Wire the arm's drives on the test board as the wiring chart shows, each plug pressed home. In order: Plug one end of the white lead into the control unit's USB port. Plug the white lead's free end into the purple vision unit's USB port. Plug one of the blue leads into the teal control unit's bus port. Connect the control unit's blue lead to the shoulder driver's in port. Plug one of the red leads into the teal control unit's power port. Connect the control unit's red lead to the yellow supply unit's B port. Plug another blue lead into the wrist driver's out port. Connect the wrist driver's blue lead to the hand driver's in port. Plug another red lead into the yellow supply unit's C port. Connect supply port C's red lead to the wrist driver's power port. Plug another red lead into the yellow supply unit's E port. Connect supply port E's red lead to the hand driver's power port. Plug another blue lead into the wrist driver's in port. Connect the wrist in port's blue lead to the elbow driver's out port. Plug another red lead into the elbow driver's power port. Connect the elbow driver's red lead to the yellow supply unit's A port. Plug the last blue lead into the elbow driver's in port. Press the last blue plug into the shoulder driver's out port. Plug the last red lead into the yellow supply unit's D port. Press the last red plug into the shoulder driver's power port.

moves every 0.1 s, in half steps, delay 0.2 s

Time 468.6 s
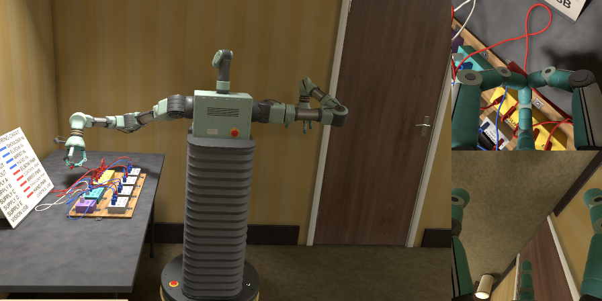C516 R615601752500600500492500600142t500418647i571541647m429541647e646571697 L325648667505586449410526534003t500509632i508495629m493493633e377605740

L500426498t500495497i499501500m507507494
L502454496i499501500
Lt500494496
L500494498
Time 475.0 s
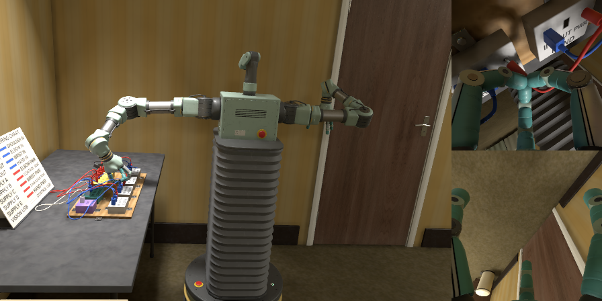C516 R646601757500600500491500600142t500418647i571541647m429541647e678571702 L393657652541582540467473590001t500508634i507496630m493493635e388578688

L488502486
L488502488498498502500
L490504492490498510500
L494504496482500520500
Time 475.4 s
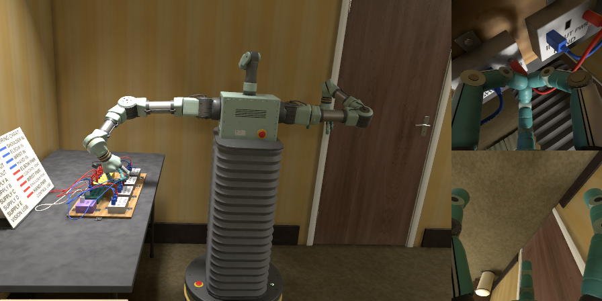C516 R647601757500600500491500600142t500418647i571541647m429541647e678571702 L391657651541582540467473590001t500508634i507496630m493493635e388577686

L496504500476500526500
L498504502472500528500
L498504502472500528500
L498504500472500528500
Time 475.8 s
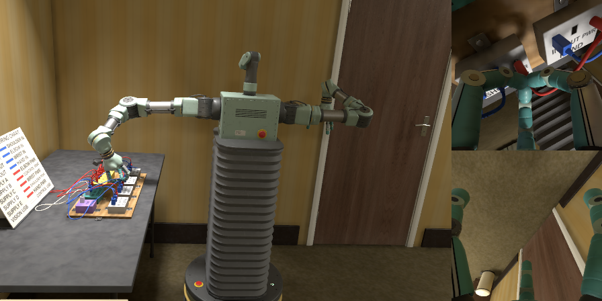C516 R647601757500600500491500600142t500418647i571541647m429541647e678571702 L391657650531590531469479593001t500508634i507496630m493493635e388578693

L498504498472500528500
L498504498472500528500
L498504500472500530500
L500504500474500528500
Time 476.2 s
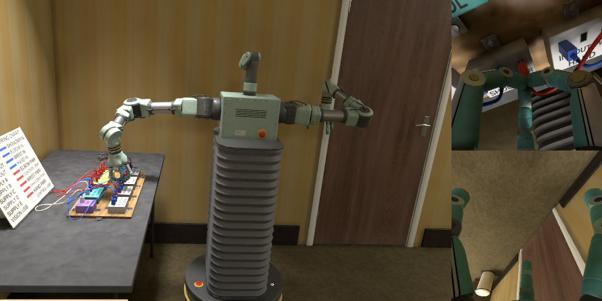C516 R647601757500600500491500600142t500418647i571541647m429541647e678571702 L390657650515598514472490595001t500508634i506496630m493493635e389581707

L498504500482500518500
hold
L496504496
hold
